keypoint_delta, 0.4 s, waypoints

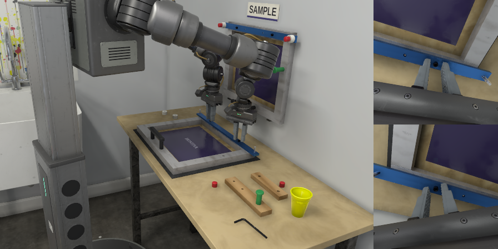R 228 551 1238, 0 100 0, -83 0 56, 22. L 126 550 1455, 0 100 0, -48 0 88, 22. Base. Camera 602, 1 37 93, 100 -3 0

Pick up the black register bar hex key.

R460443470 L459443471501500500501500500 B500500500
